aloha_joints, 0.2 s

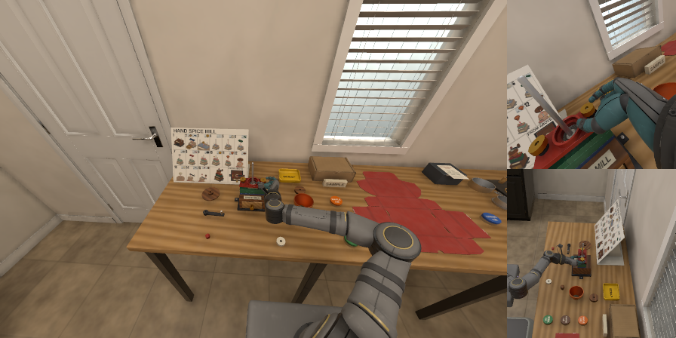R joints 48 78 85 122 21 -68 -6, 586 155 144, 70 62 -34, 66 -75 -1, 24, tips 12 16 104, 13 67 105, 5 38 57. Torso joints 538. Base. Camera 25 164 662, 78 5 -63, 6 -100 0
[0.838, 1.358, 1.476, 2.125, 0.359, -1.179, -0.112, 0.30, 0.012, 0.016, 0.104, 0.013, 0.067, 0.105, 0.005, 0.038, 0.057, 0.538, 0.000, 0.000, 0.000]

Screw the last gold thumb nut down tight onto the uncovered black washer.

[0.838, 1.358, 1.476, 2.125, 0.360, -1.180, -0.112, 0.29, 0.012, 0.015, 0.104, 0.013, 0.065, 0.106, 0.005, 0.037, 0.061, 0.538, 0.000, 0.000, 0.000]
